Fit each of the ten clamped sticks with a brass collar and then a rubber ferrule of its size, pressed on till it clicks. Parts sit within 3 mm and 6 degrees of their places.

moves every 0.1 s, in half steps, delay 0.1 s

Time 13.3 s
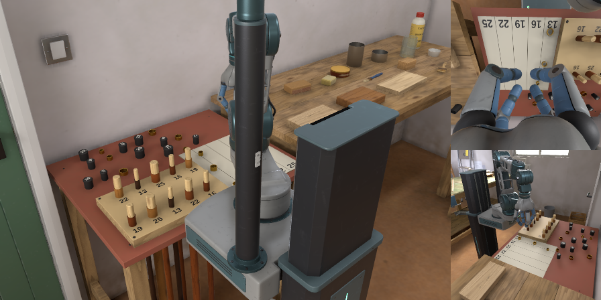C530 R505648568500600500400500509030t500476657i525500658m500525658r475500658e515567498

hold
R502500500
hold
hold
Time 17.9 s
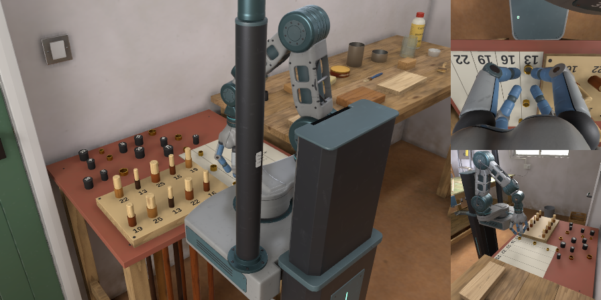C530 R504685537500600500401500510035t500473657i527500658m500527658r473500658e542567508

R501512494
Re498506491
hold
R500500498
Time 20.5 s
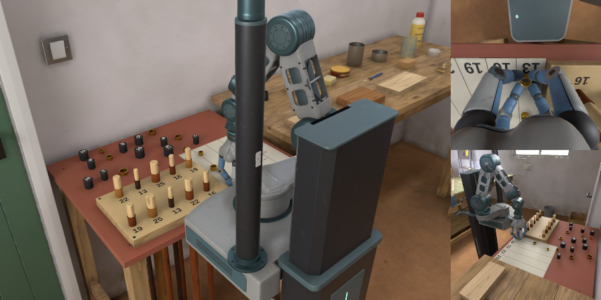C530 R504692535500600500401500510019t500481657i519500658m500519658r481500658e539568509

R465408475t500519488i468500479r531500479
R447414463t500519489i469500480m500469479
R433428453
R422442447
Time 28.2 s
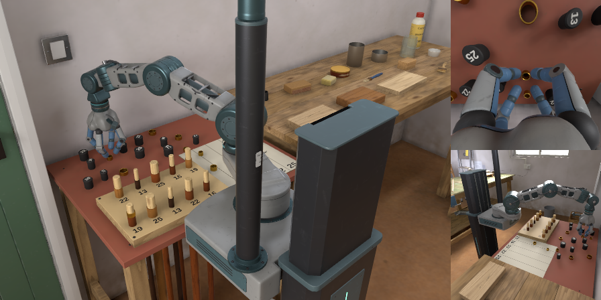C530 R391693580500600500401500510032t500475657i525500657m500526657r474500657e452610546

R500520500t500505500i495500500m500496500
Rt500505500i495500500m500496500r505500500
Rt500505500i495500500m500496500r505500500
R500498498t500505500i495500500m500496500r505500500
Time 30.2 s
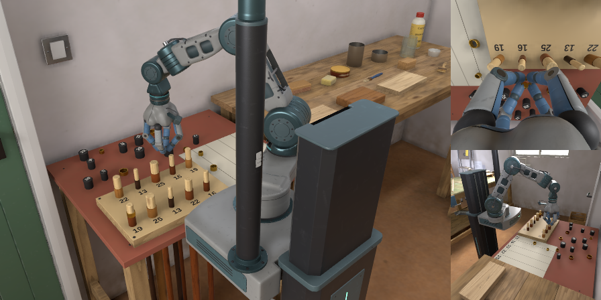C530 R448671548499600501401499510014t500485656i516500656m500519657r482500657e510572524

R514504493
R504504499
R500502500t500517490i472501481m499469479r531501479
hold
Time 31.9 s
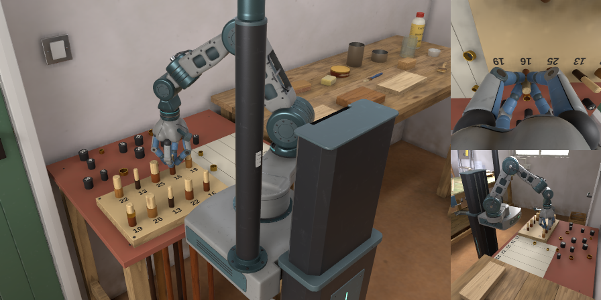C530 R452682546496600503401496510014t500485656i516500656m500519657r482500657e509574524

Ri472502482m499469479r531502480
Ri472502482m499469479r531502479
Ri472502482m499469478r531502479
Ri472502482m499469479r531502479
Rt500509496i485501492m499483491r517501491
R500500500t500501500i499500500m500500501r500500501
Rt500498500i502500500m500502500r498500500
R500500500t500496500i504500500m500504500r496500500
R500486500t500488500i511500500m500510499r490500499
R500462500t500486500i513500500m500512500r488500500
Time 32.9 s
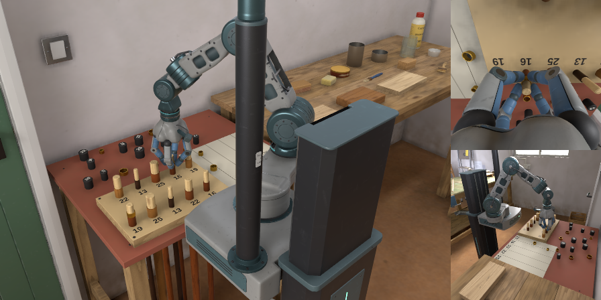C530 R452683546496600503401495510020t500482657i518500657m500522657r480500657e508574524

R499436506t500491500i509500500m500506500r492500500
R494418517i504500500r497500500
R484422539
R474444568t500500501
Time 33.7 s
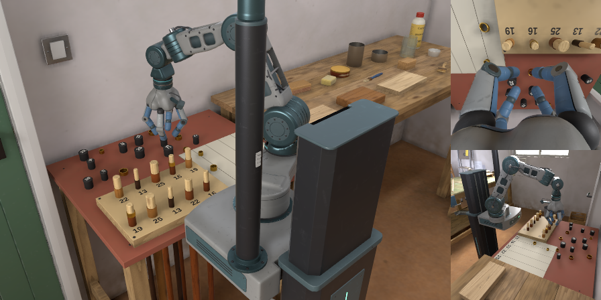C530 R445663564496600502401496510041t500470658i529500657m500530657r470500657e507573530

R464522598
R462526598
R462532598
R465534596502502499500
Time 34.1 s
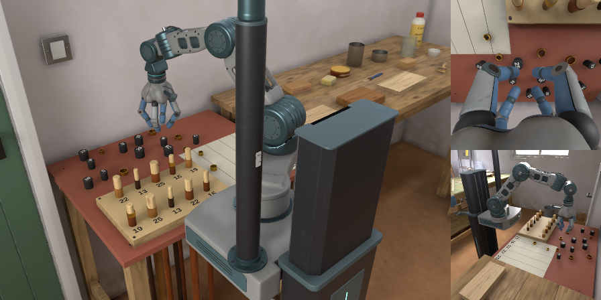C530 R437668586497600502401496510041t500470658i529500657m500530657r470500657e493584545

R465536595
R463540594502500500500
R464542592
R466546593502500500500
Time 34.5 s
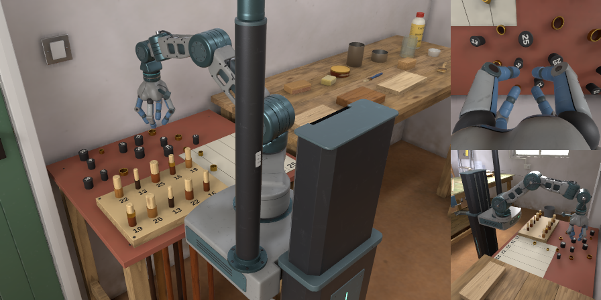C530 R430674604498600502401497511041t500470658i529500657m500530657r470500657e484593555

R466546584
R470544573
R479536555
R485528536
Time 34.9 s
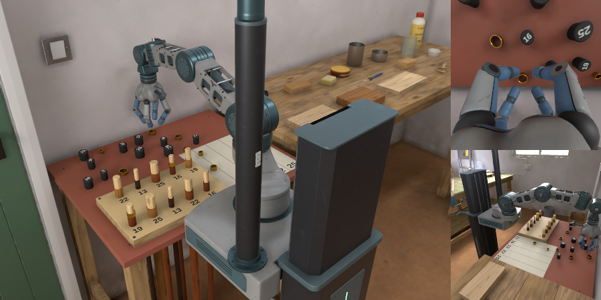C530 R424684622498600502401498511041t500470658i529500657m500530657r470500657e470613566

R491518520
R496510509
R499506504
hold
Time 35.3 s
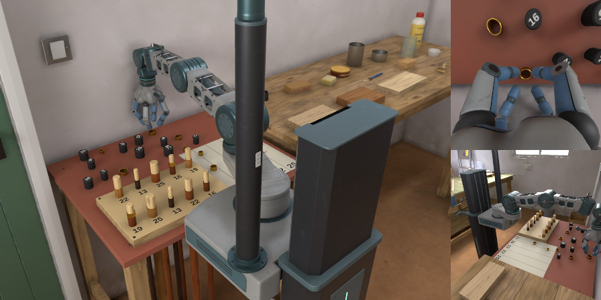C530 R422687626498600502401497511040t500470658i529500657m500530657r470500657e468617567

Rm500500501
hold
Rm500501501r499500501
R498504500
R498526500
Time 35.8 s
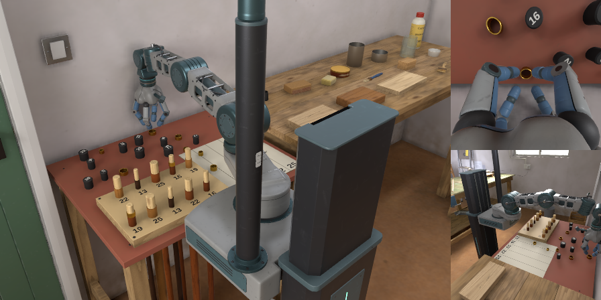C530 R422688626497600503401497511041t500470658i529500657m500530658r470500657e468617567

R499548498e499528504
R500550498
R500534500
R500516500m500500499
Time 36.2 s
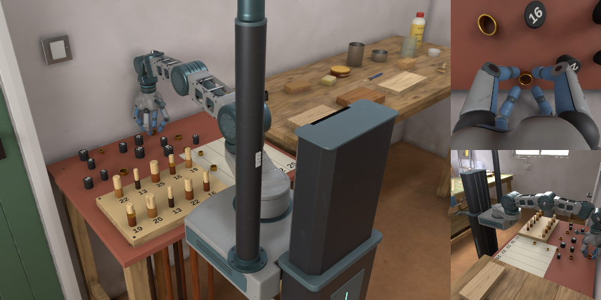C530 R422695626497600503401497511041t500470658i529500657m500530658r470500658e468621568

hold
hold
R500504500t500505500i496500501m500496500r506500500
R500506500
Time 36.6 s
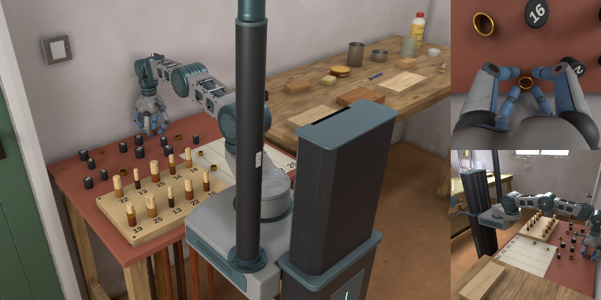C530 R422697626497600503401497511039t500470658i529500657m500529657r470500658e468622568

Rt500506500r506500500
Rt500505500i495500500m500496500r506500499
Rt500505500i494500500m500496501r506500500
R500502498t500505500m500495500r506500500
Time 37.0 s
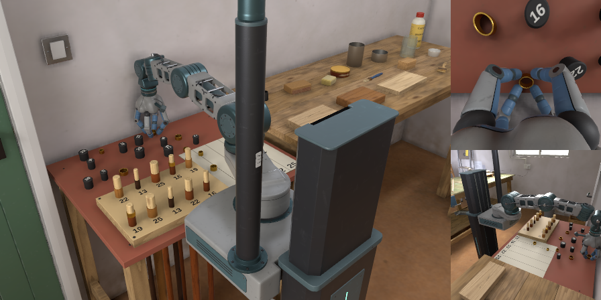C530 R422697626497600503401497511028t500477658i525500658m500525657r477500658e468622568

R500488490t500504498i494500497m500494497r506500497
R504472474t500512493i482500490m500482490r519500489
R511458443t500519488i471500482m500471482r529500481
R519456412498500500500t500520489i468500481m500468481r532500480
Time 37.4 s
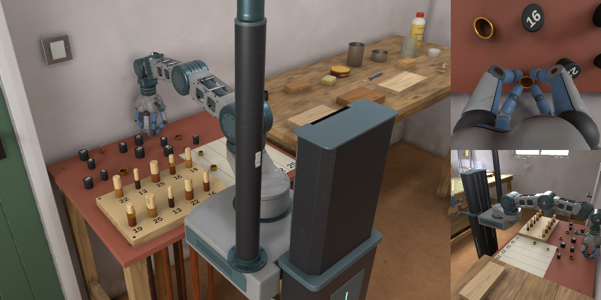C530 R422695624497600503401497510025t500479657i523500657m500523657r479500658e470618567

R521460396m500468481r530500481
R521464392i468500481e548428446
R521466392
R521464392
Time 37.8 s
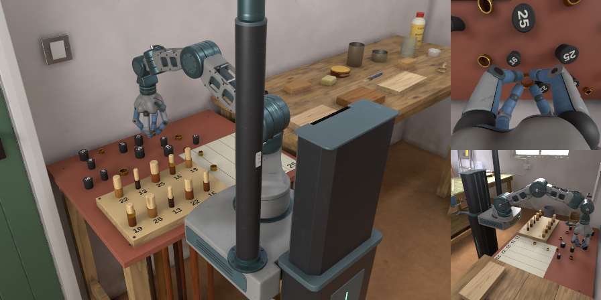C530 R426687604498600503401497511023t500481656i523500657m500523657r480500657e479600556

R520466392
R520468390497500497500
R522470390
R520470392
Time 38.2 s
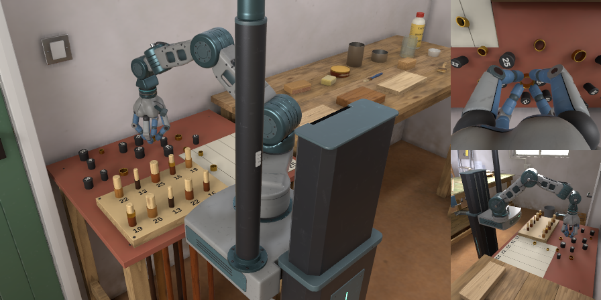C530 R430680582498600503401497511023t500481656i523500657m500523657r480500657e488588544

R520470392
R522472390e542470446
R520474390
R520478392
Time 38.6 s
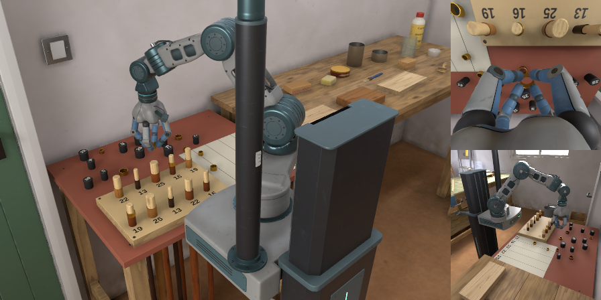C530 R435673556498600503401498511023t500481656i523500657m500523657r480500657e499578528

R516484407
R514490425t500518491i468501480m501468480r529501482
R510496451
R505502468
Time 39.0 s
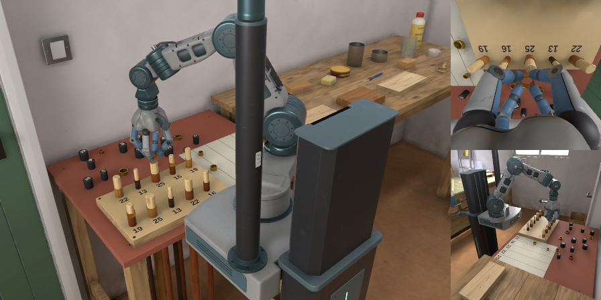C530 R438671540498600503401498511023t500481656i523500657m500523657r480500657e503574523

R501506486i468501480m501468480r529501482
R501506494i468501480m501468480r529501482
R500502498498500500500i468501480m501468480r529501482
R500500500i468502480m501468480r529502482
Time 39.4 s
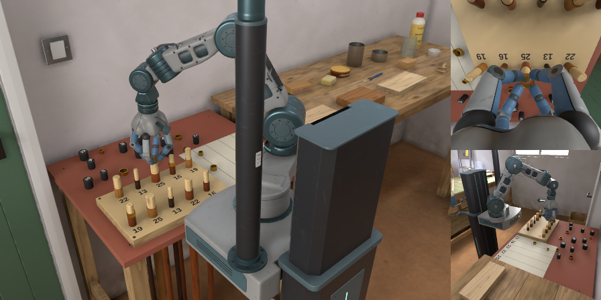C530 R439671536498600502401498511023t500481656i523500657m500523657r480500657e503574521

Ri468502480m501468480r529502482
Rt500517491i468502480m501468480r529502482
Ri468502480m501468480r529502482
R500500502i468502480m501468480r529502482
R501504506500500502500i468502480m501468480r529502482
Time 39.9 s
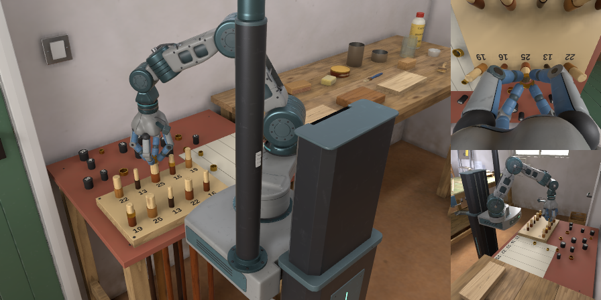C530 R439671536498600501401498511023t500480656i523500657m500523657r480500657e503574521

R501508506499500504500i468502480m501468480r529502482
R501514504i468502480m501468480r529502482
R502522500i468502480m501468479r529502482
R500532500i468502480m501468479r529502482
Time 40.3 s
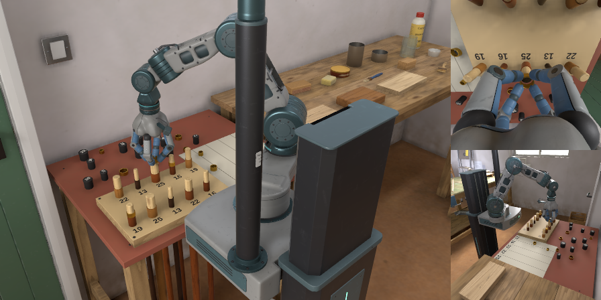C530 R439674537497600501401497511023t500480656i523500657m500523657r480500657e503574522

R500536500i468502480m501468480r529502482
R500536500i468502480m501468480r529502482
R500528500i468502480m502468480r529502482
R500518500i468502480m502468480r529502482
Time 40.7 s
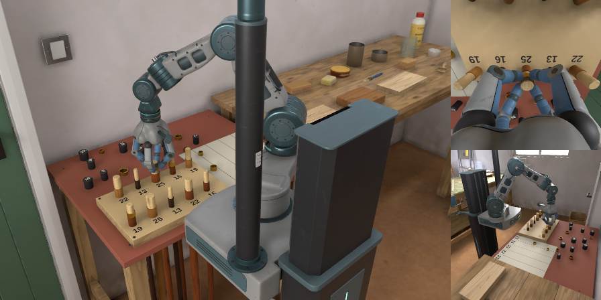C530 R439681537497600501401497511023t500480656i523500657m500523657r480500657e500576523

R500510500i468502480m502468480r529502482
Ri468502480m502468480r529502482
Ri468502480m502468480r529503482
Ri468503480m502468480r529503482
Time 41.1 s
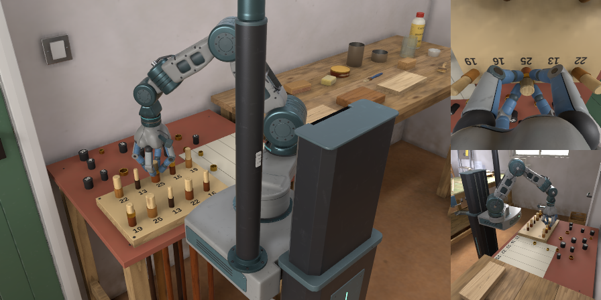C530 R439683537497600501401497511023t500480656i523500657m500523657r480500657e499577523

Ri468503480m502468480r529503482
Rt500513494i475502486m501475486r522502488
R500500500t500504498i491501496m501491496r508501496
R500498500t500499500i501500500m500501500r499500500
Rt500497500i503500500m500503500r497500500
R500494500t500495500i505500500m500505500r495500500
R500476500t500491500i508500500m500508500r490500500
R500454502t500492501i506500500
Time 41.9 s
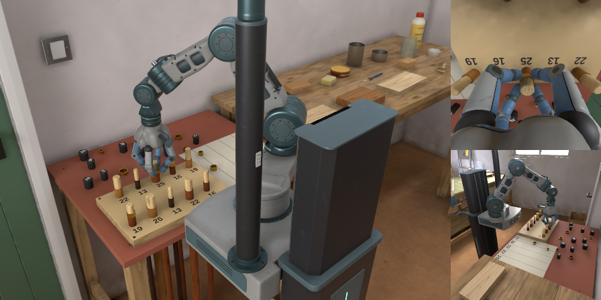C530 R439682537497600501401497511030t500477656i526500657m500526657r477500657e500576523

R498430508i503500500m500503500r494500500
R496422518
R489446545499500498500
R483484572
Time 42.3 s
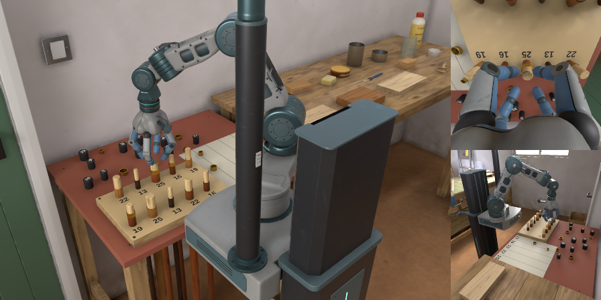C530 R439668539496600501401496511044t500469657i531500657m500532657r469500657e504573523

R480522584499500496500
R483544582e462536540
R484558574
R485564571
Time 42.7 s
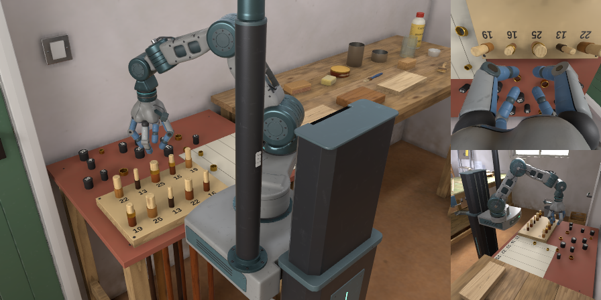C530 R435672556499600500401499511044t500469657i531500657m500532657r468500657e496579532

R486564558500500500500
R489556545
R493542529502500500500
R496530516
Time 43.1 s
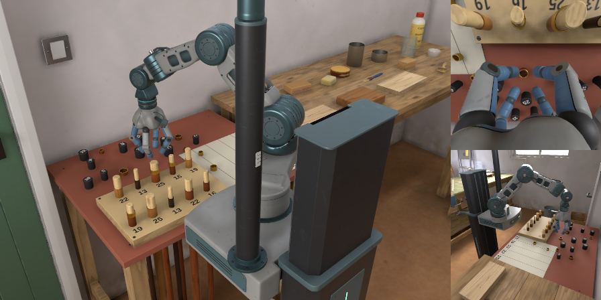C530 R433684566500600499401500511044t500469657i531500657m500532657r468500657e490585538

R499516506
R500508502500500498500
hold
R500502500500500500500
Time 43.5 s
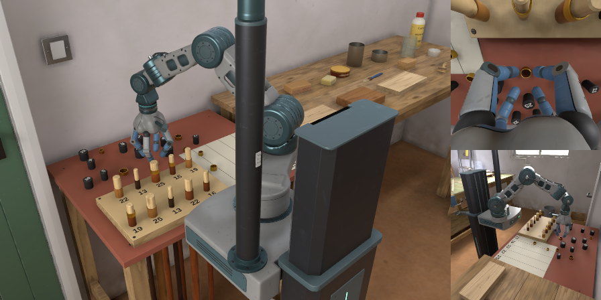C530 R433688568500600500401500511044t500469657i531500657m500532657r468500657e488587539

hold
hold
hold
R500524498t500505500i495500500m500496500r504500500
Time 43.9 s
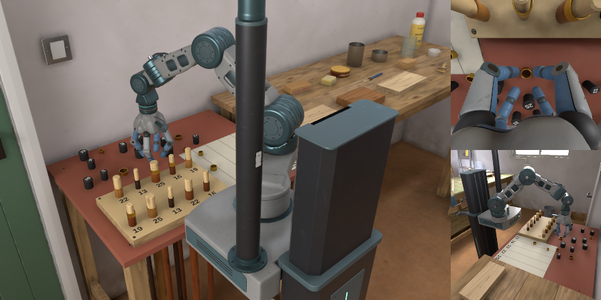C530 R433688568500600500401500511044t500469657i531500657m500532657r468500657e488587539

R500546498
R500550498t500505500i495500500m500496500
R500536500t500505500i495500500m500496500r504500500
R502520500t500505500i495500500m500496500r504500500
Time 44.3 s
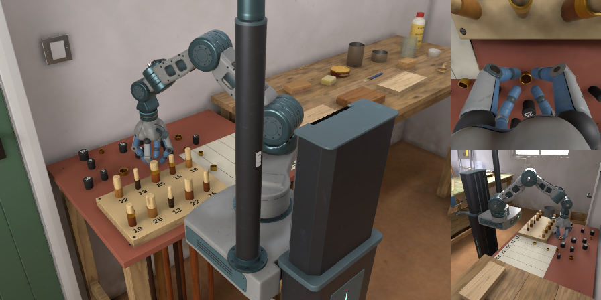C530 R433695568500600500401500511035t500474657i527500657m500528657r472500657e486590540

Rt500505500i495500500m500496500r504500500
Rt500505500i495500500m500496500r504500500
R500498500t500505500i495500500m500496500r504500500
R500480498t500501500i495500500m500501500r504500500
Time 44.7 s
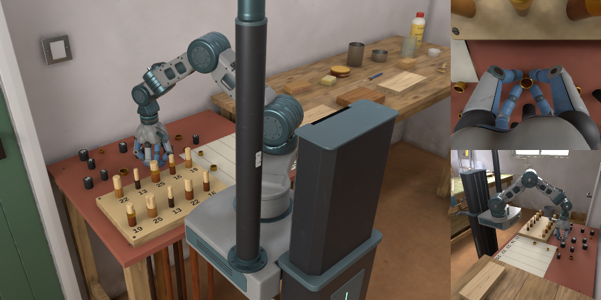C530 R433697568500600500401500511025t500480658i521500658m500524657r477500657e485591541

R501456496t500499500i500500499r501500501e519484490
R510428486t500509496i487500494m500487494r511500495e536472480
R519412474t500517491i476500486m500475487r523500487e544456471
R529414455t500522487i468500479m500467481r532500480
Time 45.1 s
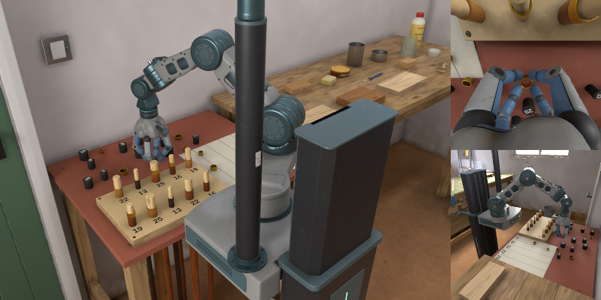C530 R434687566500600500401500511022t500482657i519500657m500523657r478500657e492585537

R537426439i469500480
R549440425t500519489i470500481
R552454418m500468481
R555468414
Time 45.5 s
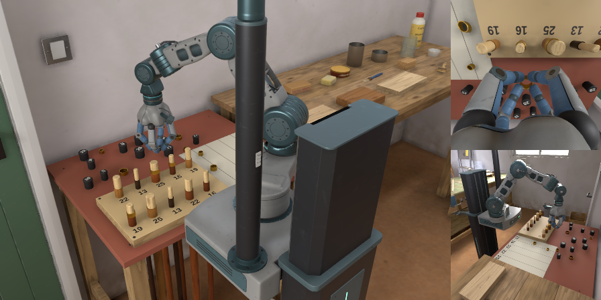C530 R441674555499600500401499511020t500484656i518500656m500523657r479500657e501577529

R556478412
R559486409
R559492407
R559500409
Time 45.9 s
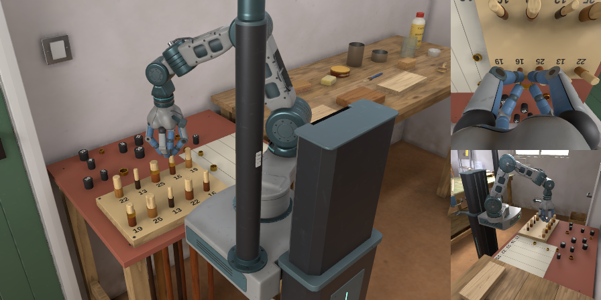C530 R454668535499600501401499511020t500483656i518500656m500523657r479500657e518569518

R558506411e553490465
R549510423e544494471
R539510437e529494482
R526512461e515492495
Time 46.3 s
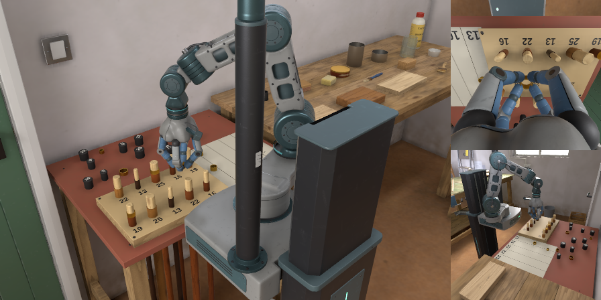C530 R465669518499600501401499511020t500483656i518500656m500523657r479500657e527567512

R514510477e506496501
R507506487
R503504495i471501482m499467480r531501480
hold
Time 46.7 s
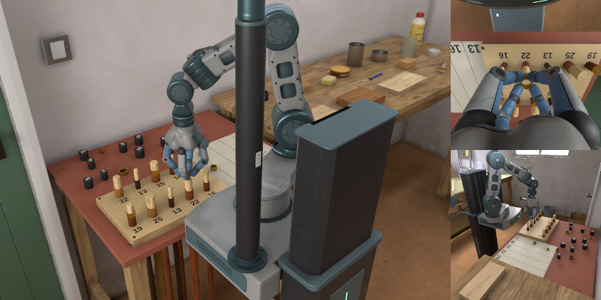C530 R467671513500600500401500511020t500483656i518500656m500523657r479500657e528566512

hold
hold
R503504497505500503500
R507508496509500506500
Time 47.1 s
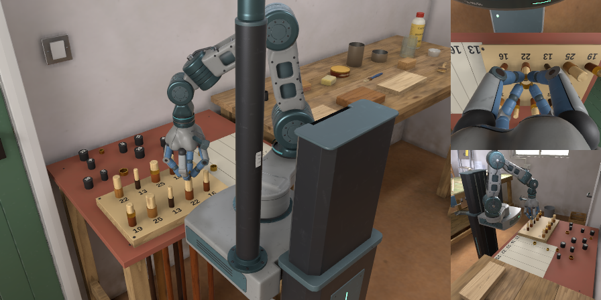C530 R468671513500600500401500511020t500483656i518500656m500523657r479500657e528566512

R505512495507500506500e505496503
R502516499t500518490i471501482m499467480r531501480e494496507
R500528502i471501482m499467480r531501480
R500536500i471501482m499467480r531501480
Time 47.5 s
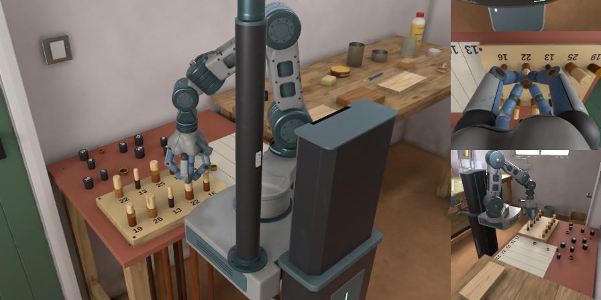C530 R469675513497600504401496511020t500483656i518500656m500523657r479500657e527566512

R500538500i471501482m499467480r531501480
R500534500i471502482m498467480r531502480
R500522500i471502482m498467480r531502480
R500512500i471502482m498467479r531502480
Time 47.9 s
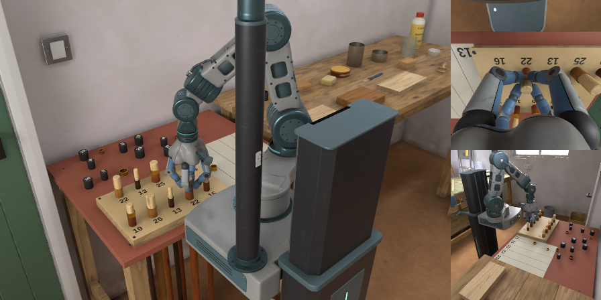C530 R469682513497600504401497511020t500483656i518500656m500523657r479500657e522567512

R500506500i471502482m498467479r531502480
R500502500i471502482m498467479r531502480
Ri472502482m498467479r531502480
Ri472502482m498467479r531502480
Ri472502482m498467479r531502480
Rt500509495i485501492m499482491r517501491
R500500500t500499500i499500500m500499500r499500500
R500498500t500498500i502500500m500502500r498500500
Rt500496500i504500500m500504500r496500500
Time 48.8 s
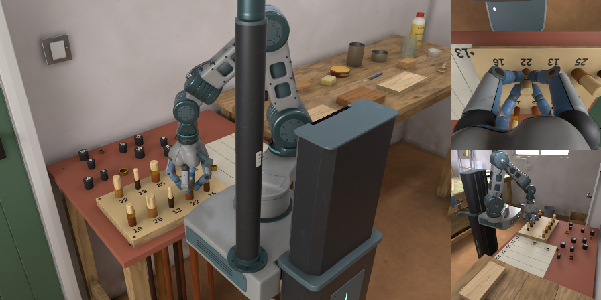C530 R468682513497600504401496511024t500481657i519500657m500524657r477500657e522567512

R500486500t500491500i509500500m500508500r493500500
R500464500t500490501i510500500m500509500r492500500
R500438508t500493501i507500500m500504500r496500500
R501420521m500499500
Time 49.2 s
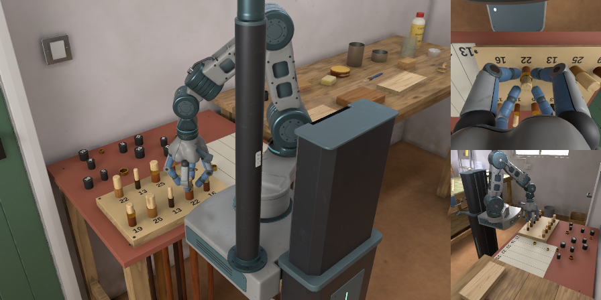C530 R469678513497600504401496511040t500472657i528500657m500532657r470500657e525566512

R502424546r501500500
R503446575499500498500
R504474597
R504494606499500498500
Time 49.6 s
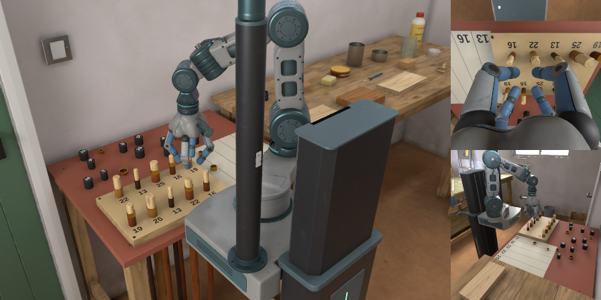C530 R469664524497600503401496511040t500471657i529500657m500530657r470500657e534565513

R504506606
R504512606500500498500
R504520606
R504526604500500500500
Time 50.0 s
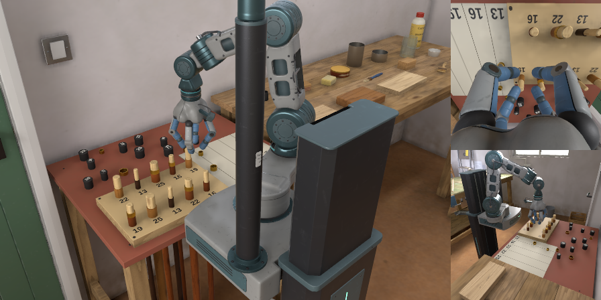C530 R470666548498600502401498510039t500471657i529500657m500529657r470500657e528566519

R505532602500500500500
R505536600
R504542597500502498500
R504546596e465536560
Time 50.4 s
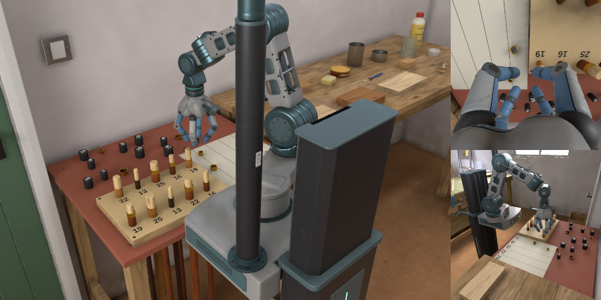C530 R471672566499600500401499510039t500471657i529500657m500529657r470500657e521569527

R502552585
R502552568502500500500
R499546547
R498538526500500500500
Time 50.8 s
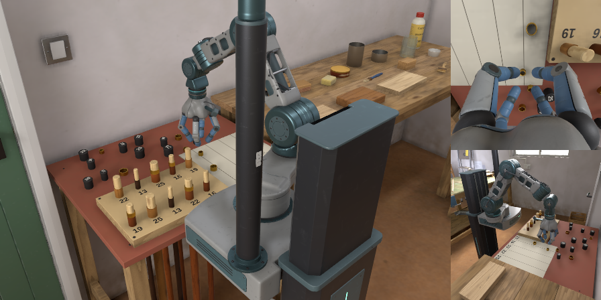C530 R472682583500600500401500511039t500471657i529500657m500529657r470500657e515576539

R502524511
R501514504
hold
hold
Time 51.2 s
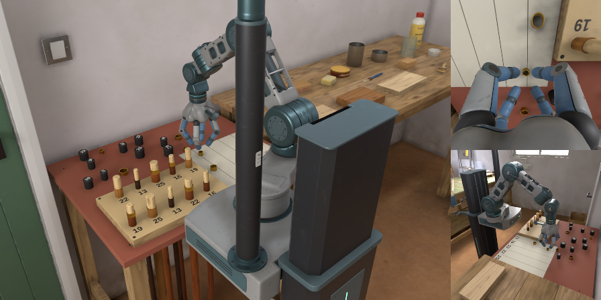C530 R472687585500600500401500511039t500471657i529500657m500529657r470500657e512579543

hold
R500524498t500505500i496500500m500496500r505500500
R500548498
R500552498t500505500m500496500r505500500
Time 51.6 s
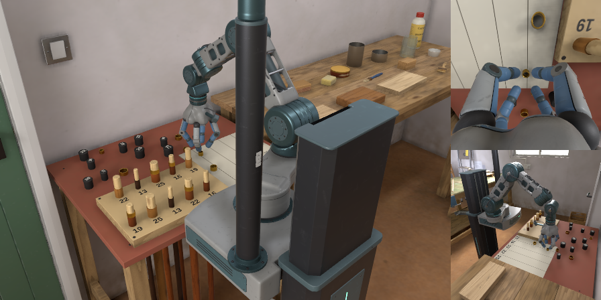C530 R472690585500600500401500511035t500473657i528500657m500528657r473500657e511580543

R500538500t500505500i496500500m500496500r505500500
R500520498t500505500m500496500r505500500
R500506500t500505500i496500500m500496500r505500500
Rt500505500i496500500m500496500r505500500
